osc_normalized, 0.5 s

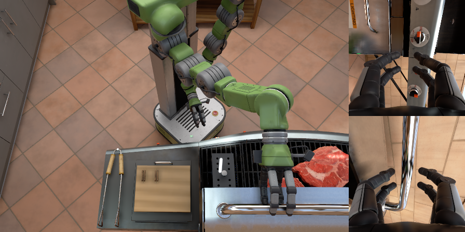R 768 -489 1553, 66 -68 -32, 22 -23 95, 49, tips 19 -33 146, 18 33 147, -18 32 146, -18 -33 146. L 266 -183 765, 86 -51 0, 1 0 100, 28, tips 19 22 146, 18 -22 147, -18 -22 146, -18 21 147. Base. Camera 704 -722 2318, -33 27 -90, 70 71 -4

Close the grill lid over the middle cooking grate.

[0.100, -0.098, -0.042, 0.000, 0.000, 0.000, 0.22, 0.000, 0.000, 0.000, 0.000, 0.000, 0.000, 0.000, 0.000, 0.000, 0.000, 0.000, 0.000, 0.000, 0.000, 0.000, 0.000, 0.000, 0.000, 0.56, 0.000, 0.000, 0.000, 0.000, 0.000, 0.000, 0.000, 0.000, 0.000, 0.000, 0.000, 0.000, 0.000, 0.000, 0.000]
